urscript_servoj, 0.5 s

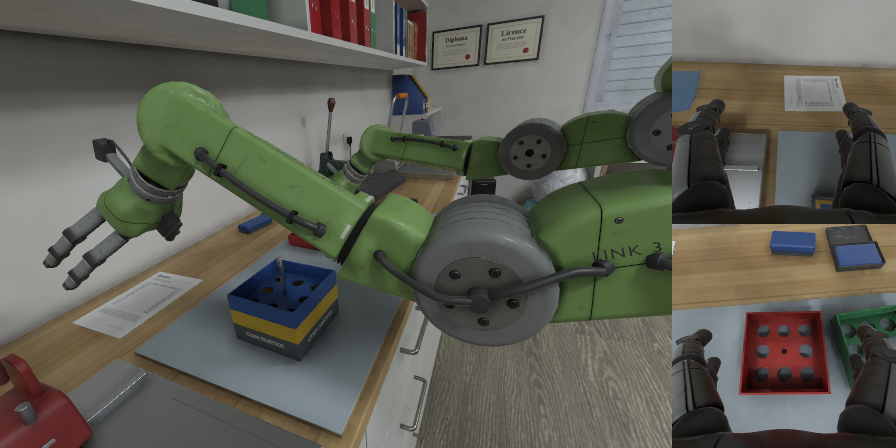R joints -9 10 56 31 23 -64 100, 744 -71 91, 65 18 -74, 27 -96 0, 126, tips 18 -85 139, 18 86 140, -18 85 140, -18 -86 140. L joints 20 -10 68 61 157 82 -114, 653 407 209, 72 26 -64, 34 -94 0, 126, tips 18 74 147, 18 -74 147, -18 -74 147, -18 74 147. Torso joints 752. Base. Camera 123 484 389, 66 -65 -37, -72 -69 -7
servoj([-0.1602, 0.1812, 0.9705, 0.5428, 0.3962, -1.1254, 1.7430]) # right
rq_move(0) # right
set_thumb([0.018, -0.085, 0.139]) # right
set_index([0.018, 0.086, 0.140]) # right
set_middle([-0.018, 0.085, 0.140]) # right
set_ring([-0.018, -0.086, 0.140]) # right
servoj([0.3542, -0.1792, 1.1912, 1.0709, 2.7411, 1.4287, -1.9890]) # left
rq_move(0) # left
set_thumb([0.018, 0.074, 0.147]) # left
set_index([0.018, -0.074, 0.147]) # left
set_middle([-0.018, -0.074, 0.147]) # left
set_ring([-0.018, 0.074, 0.147]) # left
set_torso([0.752])
set_base([0.000, 0.000, 0.0000])

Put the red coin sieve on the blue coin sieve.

servoj([-0.1663, 0.2794, 0.8123, 0.4746, 0.3436, -0.9807, 1.7037]) # right
servoj([0.3487, -0.1706, 1.1906, 1.0636, 2.7281, 1.4321, -1.9829]) # left
set_base([0.000, 0.000, -0.0001])
